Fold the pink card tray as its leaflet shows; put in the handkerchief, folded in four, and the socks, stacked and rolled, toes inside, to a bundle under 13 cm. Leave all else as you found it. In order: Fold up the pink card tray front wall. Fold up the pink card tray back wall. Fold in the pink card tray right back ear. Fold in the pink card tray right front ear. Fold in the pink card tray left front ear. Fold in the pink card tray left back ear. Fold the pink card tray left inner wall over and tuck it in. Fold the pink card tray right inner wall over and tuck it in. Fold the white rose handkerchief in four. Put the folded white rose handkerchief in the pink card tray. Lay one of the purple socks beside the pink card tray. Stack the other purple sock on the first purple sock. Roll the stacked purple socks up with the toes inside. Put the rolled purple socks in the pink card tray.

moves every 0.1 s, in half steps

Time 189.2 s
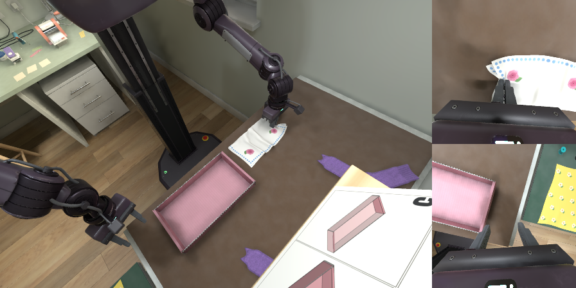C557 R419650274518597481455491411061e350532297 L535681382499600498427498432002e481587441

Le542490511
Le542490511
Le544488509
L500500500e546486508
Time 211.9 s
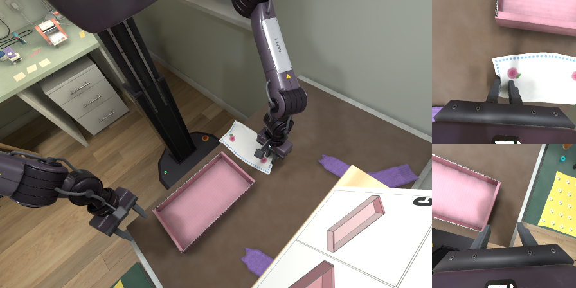C557 R420650278520595475461484409054e349532298 L527673341500600500431500573026e514558398

R518494555480480497500 L504466504494500498500
R522494565478478497500e506510500 L502476508490502494500e535488533
R528494573476478497500 L498474514486502490500
R533494577476478497495 L493468520482502487504
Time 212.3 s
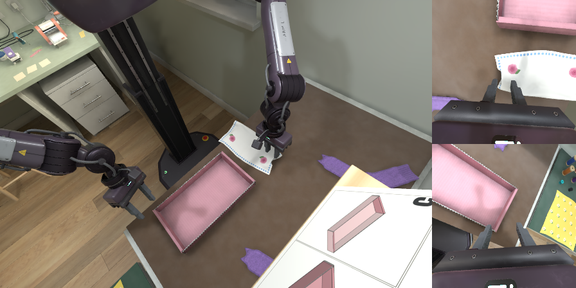C557 R426649293527589463476469408049e349534298 L528667343507599492433511573033e523555408

R533496581478480497500 L487464534479502483500
R535496581478480497500 L480460545475502481500
R535498581478480497500e554554498 L472460555473504481500
R535498579478482497496e574562498 L468466561473504483504
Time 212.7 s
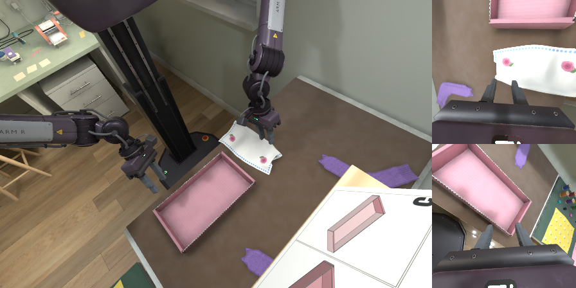C557 R433649311534582454490455411045e357545299 L522658353520594472437534570037e532551430

R537498577480482497500e580572511 L464472563473502483500
R539498577480482497500e571582532 L462476565475502483500
R538498573480482497500e556588552 L460480565477504483500
R536500573482484497495e542584567 L460484561477504483503
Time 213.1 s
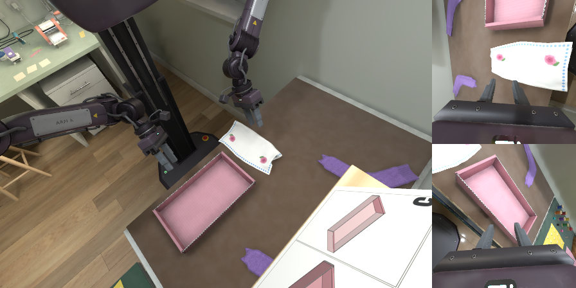C557 R442649328542575449502443418040e372562305 L514653367530584455444554563040e535547447

R536500569482484497500e529578577 L460488561479502483500e487514528
R538500569480484497500e509572588 L460490561479502483500e473536531
R538502571480484497500e483566605 L458494561477504481500e457554539
R540502573480482499500e476554613 L456496563473504479500e443564542
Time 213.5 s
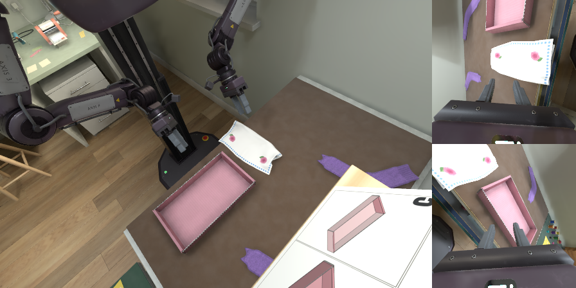C557 R451649344550567445511432427040e374578325 L505651380538571441452570553040e529553454

R542502575478480499500e488542606 L454500561471502479500e433566540
R544504575478480497500e501532598 L454502555473502477500e427564538
R546504574478478497500e505522594 L459506543475504477500e427556530
R548506572478478497500e505516592 L465506531477504481500e435544522
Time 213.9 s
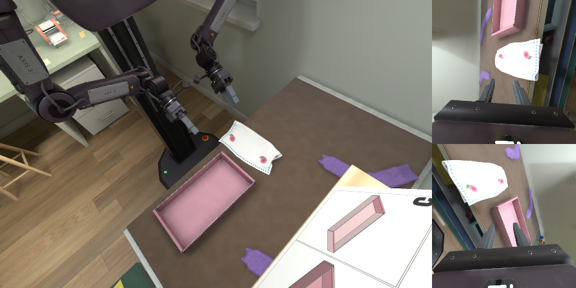C557 R462650361559557443520421443040e373586348 L496652391546552428465585539040e514566463

R548506568478478497500e509510586 L473504519482502485500e445534516
R544506563478478497500e516504575 L480504513486500490500e458526511
R538506553480478497500e516500559 L488504508490500494500e472516505
R533506541482480497500e514498547
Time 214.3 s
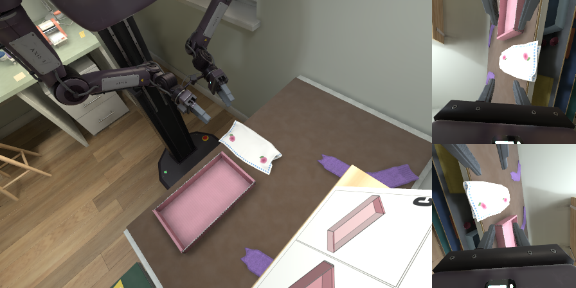C557 R472652374570546445527412461040e376587365 L493653394549542423471591531040e505572465

R523504529486484498500e513498532
R515504519488488500500e509500520
R510502510492492500500e506500512 L496498500
hold
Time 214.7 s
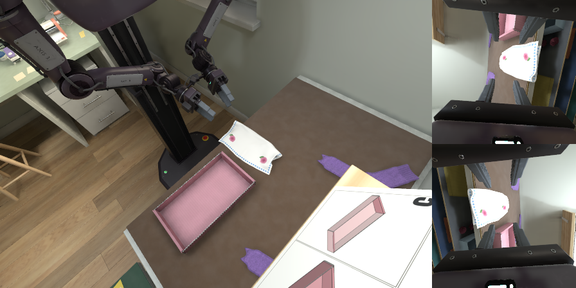C557 R475653377574541447529409470040e379587371 L493653394549542423471591531040e505572465

hold
L498500500
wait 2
R496500498 L498500496
hold
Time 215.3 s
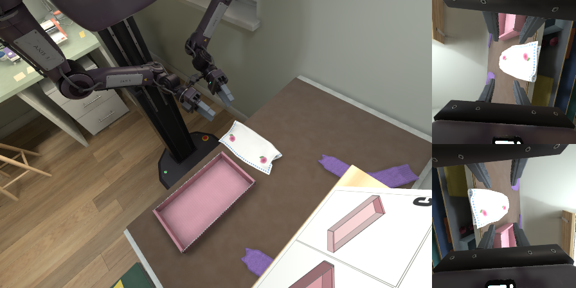C557 R475653377574541447529409470040e378587370 L493653394549542423471591531040e505572465

L498500498
hold
hold
R498500500
R498506500e500506500 L496504500e500506500
